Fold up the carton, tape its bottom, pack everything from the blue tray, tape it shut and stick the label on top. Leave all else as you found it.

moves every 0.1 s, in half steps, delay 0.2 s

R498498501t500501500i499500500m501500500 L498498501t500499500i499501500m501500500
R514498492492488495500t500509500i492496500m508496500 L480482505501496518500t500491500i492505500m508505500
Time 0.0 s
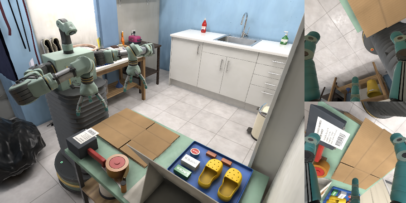C530 R418643474500600500564500577142t500418647i571541647m429541647e362601436 L469645548500600500436500423142t500582647i571459647m429459647e490602613

R539498479482472485500t500512500i490494500m510494500 L449460512505488544500t500488500i490506500m510506500
R564498467472454480500t500511500i491494500m509494500 L424438517509482569500t500489500i490505500m510506500
R579496460468444477500t500508499i491495499m509495499 L413426522511478582500t500492500i491505500m509505500
R584496457467440480500t500506500i491495500m509495500 L418414519512478586500t500494500i490506500m510505500
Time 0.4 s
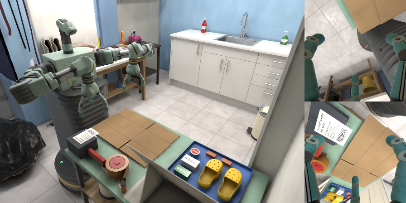C530 R422643472504600495557502582127t500428647i562536647m438536647e362600437 L464642549487599501439493421128t500572647i562464647m438464647e490602613

R585496459467438484500t500505500i491495500m509495500 L428402515512478586500t500495500i490506500m510506500
R584498462468436489500t500506500i490494500m510494500 L443392506515474584500t500495500i490506500m509506500
R581500464469434495500t500507500i490494500m510494500 L456390496520470581500t500493500i490506500m510506500
R578502467471434499500t500508500i490494500m510494500 L470416469531460563500t500492500i490506500m510506500
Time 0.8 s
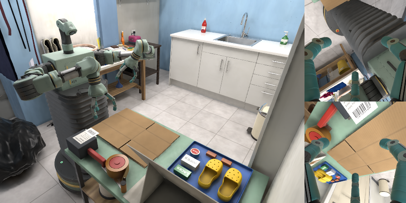C530 R437643465519596481527514595106t500436647i552530647m448530647e366597439 L450627552442581502459473413105t500564647i551471647m449470647e491608614

R577502468473434502500t500508500i490494500m510494500 L482460439541450538500t500492500i490506500m510505500
R576506471475432505500t500508500i490494500m510494500 L492514412547442505500t500492500i490506500m510506500
R572510473477432509500t500508500i490494500m510494500 L498560399545442478500t500491500i489506500m511506500
R570512477481432511500t500508500i489494500m511494500 L508588395536444455500t500491500i489506500m511506500
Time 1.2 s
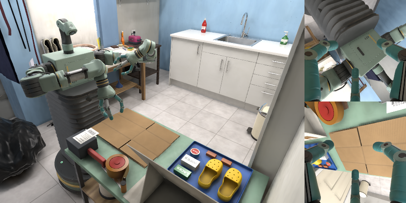C530 R451643459528593475490529595081t500446647i540523647m460523647e371595442 L445615546418558497490480403082t500555647i539477647m460477647e491613611

R568514478481432511500t500511500i489494500m511494500 L516600398528446441500t500489500i489506500m511506500
R568514481484430512500t500512500i489494500m511494500 L528600402517450431500t500488500i495503500m505503500
R568516481485430509500t500512500i489494500m511494500 L538598403509452425500t500488500i496503500m505503500
R569516480486430508500t500512500i489494500m511494500 L548584404495458421500t500487500
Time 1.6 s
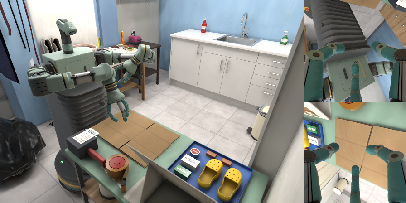C530 R463646455531592476452537580055t500457647i528516647m472516647e377595445 L447629528437577488519500402055t500543647i527484647m472484647e491612601

R571514479487430505500t500512500i495497500m505497500 L553566406484462419500t500495498i492505497m508505497
R573512478488428503500t500513500i496497500m504497500 L559546407474470418500t500487495i481511491m519511491
R576506476487428498500i498499499m502499499 L559534407472474417500t500498500i500499500m499500500
R559502479491442496500t500508497i487492494m513492494 L547522426475480434500
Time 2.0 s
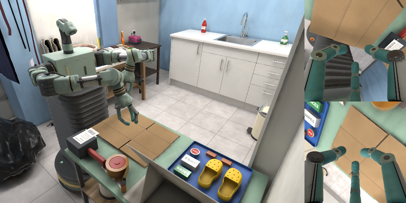C530 R476649452535592483423539551029t500472647i518510647m482510647e384598449 L457644512480595476540486409037t500530646i522488646m478488646e490607592

R537500487492466495500t500504500i499499500m501499500 L526510454482488457500
Rt500508497i491495496m509495496
Rt500515494i485492491m515492491
R497496502t500501500i500501500m500501500
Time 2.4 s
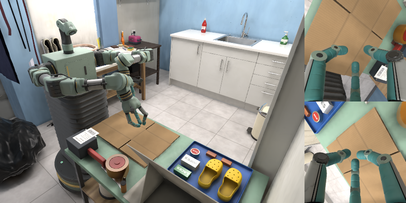C530 R485650449540591490412541524013t500481646i511506645m489506645e391601454 L465648500516592464540461417038t500528647i523487646m477487646e488603583

R496498500500500500500t500495503i509505504m491505504 Li501500500
R496498500 L500498500
Rt500496502
R497498502 L498500501
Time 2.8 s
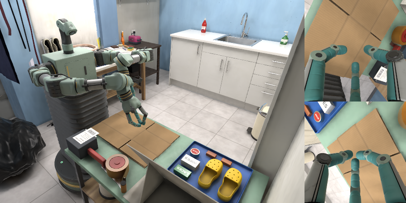C530 R486650449541591489412542523012t500484646i511507645m489507645e391601454 L465648500517591463539459418040t500528647i524486646m476486646e488602583

R497508502e508518505 L497508502e501516497
R497524502e508534505 L497526502e501532497
R497544502e507552503 L498544501e501550497
R498554501e507558503 L498554501e501556497
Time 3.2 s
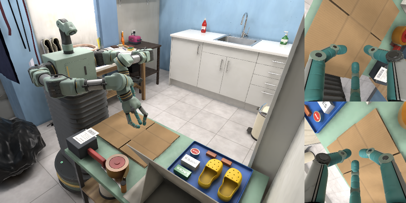C530 R485650449541591489412542523019t500482647i515509646m485509646e391601454 L465649500517591463539459418040t500528647i524486646m476486646e488603583

R498552501e505554504 L500552500e501554497
R498540501e506548506 L498540501e499548498
hold
hold
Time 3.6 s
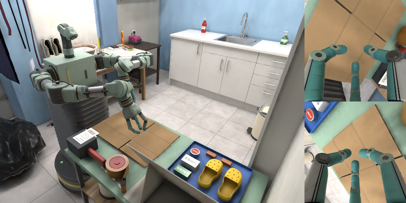C530 R486659449540591489412542524019t500482647i515509646m485509646e391610454 L466658500517591463539459417040t500528647i524486646m476486646e488611583

hold
hold
hold
hold
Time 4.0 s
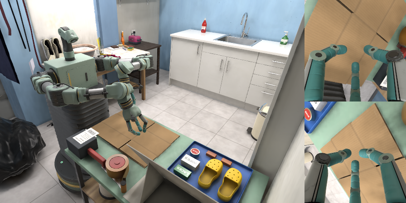C530 R485661449541591489412542523019t500482647i515509646m485509646e391613454 L466660500517591463539459418040t500528647i524486646m476486646e488614583

hold
B500502499
B499506495
B498512489
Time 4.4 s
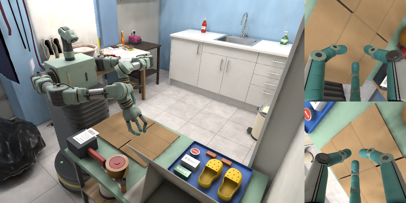C530 R486661449541591489412542523019t500482647i515509646m485509646e391613454 L466660500517591463539459418040t500528647i524486646m476486646e488614583

B498519482
B497526477
B497532472
R500498504 B496538466
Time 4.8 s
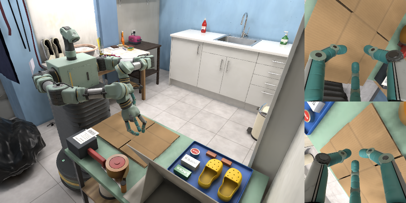C530 R484661449540591488413542527019t500482647i515509646m485509646e390613457 L466660501516591463536459416040t500528647i524486646m476486646e491614583

B496544461
B495550456
B495555452
B495559448
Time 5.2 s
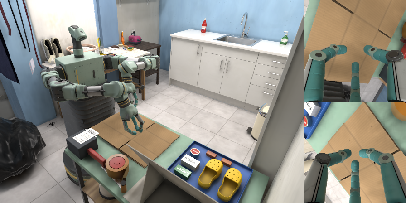C530 R481661450539591484416542535019t500482647i515509646m485509646e388613466 L468660504512591461528459413040t500528647i524486646m476486646e500614583

B495563444
B495567441
B495570438
B494573435
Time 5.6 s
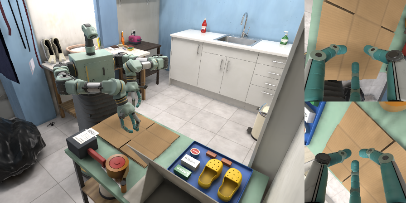C530 R476661453536591478423542547019t500482647i515509646m485509646e387613482 L471660508506591460514459410040t500528647i524486646m476486646e515614581

B494575433
B494577432
B495578431
B495579431
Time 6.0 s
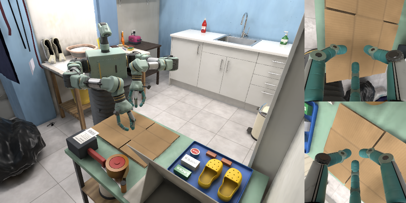C530 R471661457531591472433542561019t500482647i515509646m485509646e388613502 L476660512499591459497459409040t500528647i524486646m476486646e532614576

B495578431
B495578431
B495577432
B494575434
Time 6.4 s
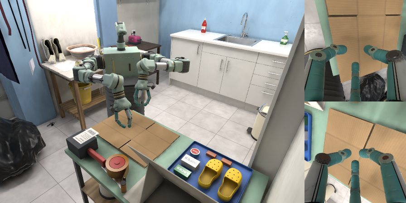C530 R467661462525591466446542573019t500482647i515509646m485509646e394613522 L483660515491591460480459411040t500528647i524486646m476486646e550614567

B494572436
B495569438
B495566441
B495562445
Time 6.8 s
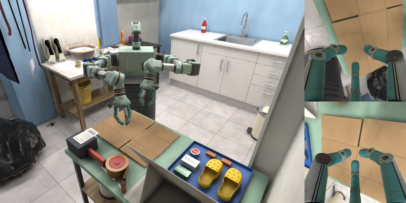C530 R463661468519591462460542582019t500482647i515509646m485509646e403613540 L489660517483591463464459416040t500528647i524486646m476486646e565614556

B495558449
B495553453
B495548457
B496543462
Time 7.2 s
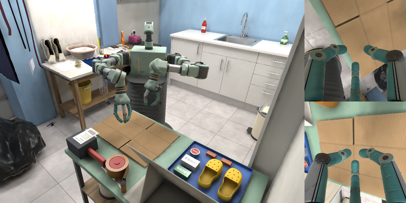C530 R461661473513591460473542587019t500482647i515509646m485509646e414613554 L494660517478591466451459423040t500528647i524486646m476486646e575614544

B497537467
B497531473
B497524479
B498518484
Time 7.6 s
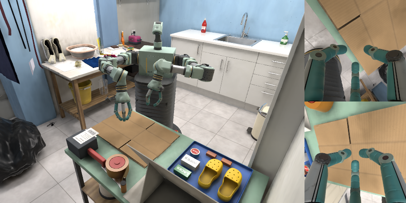C530 R460661476508591459482542589019t500482647i515509646m485509646e422613563 L498660517474591468443459428040t500528647i524486646m476486646e581614534

B499511490
hold
hold
hold
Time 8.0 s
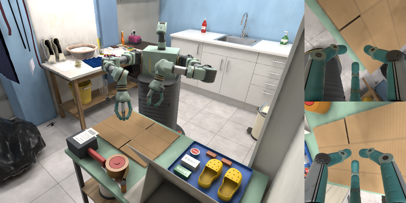C530 R460661478507591459486542590019t500482647i515509646m485509646e426613566 L499660517473591469441459431040t500528647i524486646m476486646e584614530

hold
hold
R504530500500498500500 L500532504
R507562496 L497566507500498500500
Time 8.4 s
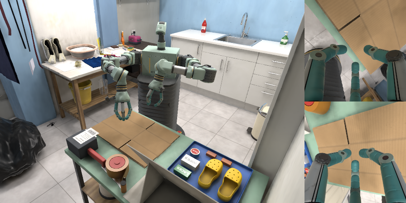C530 R460661478507591459486542590019t500482647i515509646m485509646e426613566 L499660517473591469441459431040t500528647i524486646m476486646e584614530

R509592495500496500500 L495596508
R508594493498496501500 L494600506500496500500
R507582496498496501500 L496594505
R504566500 L496584505
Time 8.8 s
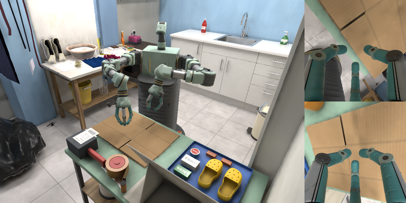C530 R461672477507591459485542590019t500482647i515509646m485509646e426618565 L498671517474591469441459430040t500528647i524486646m476486646e583620529

R504552502 L493568500500498500500
R502542503 L490550494
R501526502 L487530489
R499512503 L487512487
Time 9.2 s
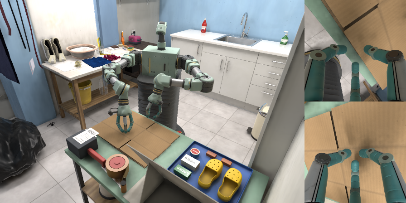C530 R462683476507591459483542589019t500482647i515509646m485509646e427626565 L497685517474591469442460429040t500528647i524486646m476486646e582630529

L488502488
L490498487
Ri501502501m499502501 L493496492498500501500
L496494498497500502500
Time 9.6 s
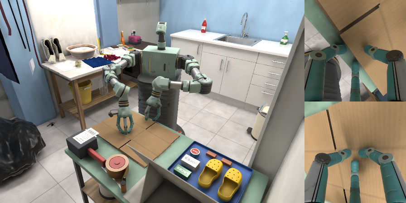C530 R462685476508591458483542589018t500482647i515507646m485507646e427628565 L495687515474591469442460429040t500528647i524486646m476486646e581632529

Ri501503502m499503502 L497488499495500503500
L500482500493500504500
Rm499504502 L500472500491500508500m500501500
L500466500487500510500
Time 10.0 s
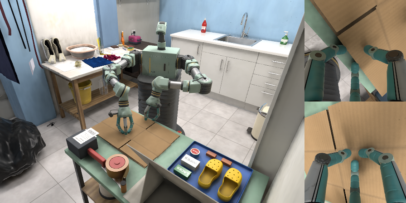C530 R462685476508591458483542589018t500482647i515508646m485507646e427628565 L495687514473591467443458430041t500528647i524485647m476485647e580632528

Ri502504501 L496458498485500514500i500502500
Rm498504501 L495454496481500516500m500502500
L491450493480500517500m500503500
Rm497505502 L489448490478500518500i499504500
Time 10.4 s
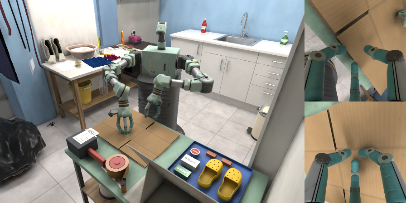C530 R462685476508590458483543589018t500482647i515508646m486507646e427628565 L494681514468587461445450433042t500528647i525484647m476484647e582631529

Ri501505502 L485448486480500517500m500505499
Rm496506503 L481448479481500516500i499505499
Rm495507504 L476450472482500513500i499506499m501506499
Ri499507501m494508504 L472452468484500512500m501507499
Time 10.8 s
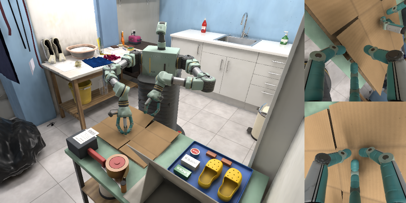C530 R461685476507590458483543589017t500482647i517507647m487506645e427628565 L493674512461579452450438439043t500528647i524483647m475483647e585630529

Ri498507501m493508504 L470458465486500511500i500507499m501508499
Ri497508501m492509504 L469466463i499508499
Rm491509504 L468478458506500494500i499507499m501508499
Rm491509504 L468486454522500482500
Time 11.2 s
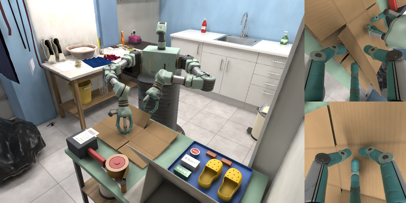C530 R461684476507590457483543589018t500482647i517507647m488507645e427628565 L489666507456572446455430444041t500528647i525485647m475485647e584628529

Ri498508500m491509504 L467498452535500470500i500504499
Ri498508500m491509504 L467510457542500466500t500496500i496503500m505503500
L474522469545500466500t500490500i496501500m505501500
Rm491509504 L486530480543502474500t500495500m505501500
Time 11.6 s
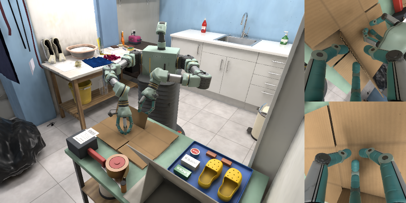C530 R461685476507590457483543589018t500482647i515509647m486508646e427628565 L484665500464582456448443437038t500528647i523489646m475488646e577624528

L503530498537504487500t500495500i496502500m505502500
Ri501505501m491508503 L519530512527508503500t500495500i501500500m504503500
Ri502504502 L530526524519512517500m504504500
L535522528511516526500t500495500i502500500m505505499
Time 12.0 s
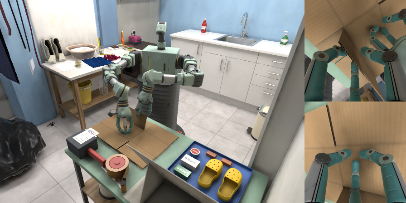C530 R461685476507590458483543589019t500482647i514511646m485509647e427628565 L483670498475594477441467427028t500521647i519488647m481487647e566620528

Ri503503502 L535520528505518527500t500495500m505505499
L529516525500518523500t500495500m506505499
R503508505 L519510517499514514500t500495500m506505499
Ri503503502 Lt500495500m506505499
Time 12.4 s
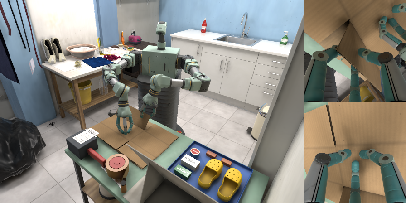C530 R461685476507590458483543589020t500482647i514511646m484510646e427628565 L488674502462591485439463430022t500514647i521488646m484489648e576628528

Ri504502502 L502500503t500495500m506505499
Rm493506504 Lt500498500m506505499
Lt500500499m507505498
Ri504502502 Lm507506498
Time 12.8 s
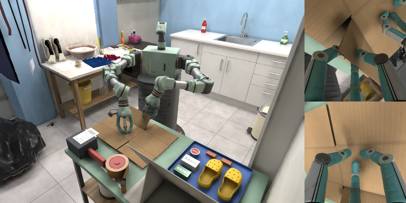C530 R461685476507590458483543589020t500482647i514510646m484510646e427628565 L489675504457589487437460433016t500509647i521488646m488491648e582632529

Ri504501502 Lm507506498
Ri504501502 Lt500496498i497502499m506505496
R502480508t500505500i497497501m503499501 Lt500491496i491505496m511508492
R503430512500500500500i496497500m504497500 Lt500486493i485509493m516512488
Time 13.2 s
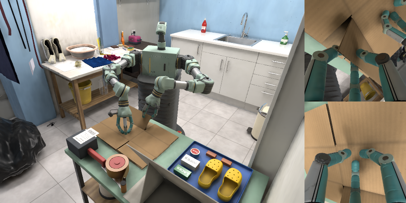C530 R461685476507590458483543589020t500482647i515510647m485509647e427628565 L489675504457589487437460433015t500511647i521488646m491493649e582632529

R504394535496506500500t500505500i495496500m505497500 Lt500486493i486508493m516512488
R507386566491512501500t500505500i494496499m507495499 Li491506495m514513489
R510408599488518500500t500505500i495496499m506496499 L501496506i494506497m513514490
R514426625487524501500t500505499i495497499m506497499 L506498515i495506497m512514490
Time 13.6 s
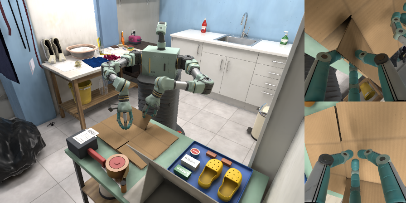C530 R462674478507590457485543589010t500487647i511507647m488507647e425622565 L489675503457589487438460433004t500507646i511492643m496492646e582632529

R517436641484528500500t500506500i495497500m505497500 L512498523
R530448652482532501500t500502499i498499499m503499499 L519498533
R547464654482532501500t500504498i495497497m505497497 L521498536m511515490
R573494643482532501500t500505497i494496496m507496496 L522498538
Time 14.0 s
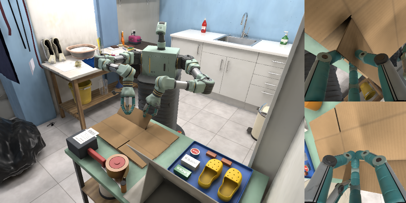C530 R464662498500586449496551586000t500492647i507504648m493504648e413612574 L490675506457589487438460433004t500508646i511492643m496492646e583632529

R594524628484530500500 L520498534
R612546617484530500500 L515498526
R619554606484528500500t500505498e643470431 Li496507496m510516490
R617560575487526501500e668462435
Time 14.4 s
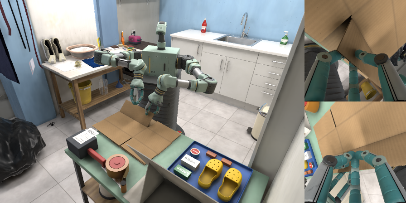C530 R475661521490580441511560579000t500492647i507503647m494504647e413605576 L494675511457589487438460433004t500508646i511492643m496492646e588633530

R606568530489522502500e676466447
R586574465494516501500e640500458
R564574416496508500500e590534467
R536552416
